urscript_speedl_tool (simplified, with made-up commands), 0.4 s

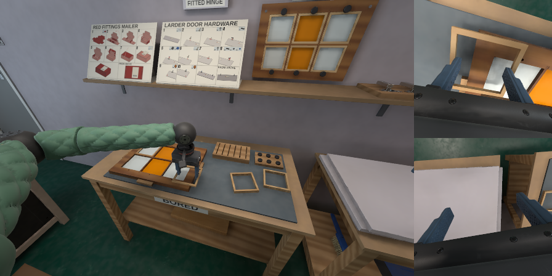R 597 279 277, 0 100 0, -99 0 10, 110. L -87 500 493, -1 100 1, -97 -1 24, 73. Base. Head 6 32. Camera 566, 0 54 84, 100 0 0

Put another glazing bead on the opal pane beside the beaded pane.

right: speedl(in_tool([0.000, 0.000, 0.000, 0.00, 0.00, 0.00]), a=5)
right: rq_move(0)
left: speedl(in_tool([-0.039, 0.241, 0.003, -0.03, -0.04, 0.02]), a=5)
left: rq_move(80)
set_base([0.000, 0.000, 0.000])
set_head([0.00, 0.00])
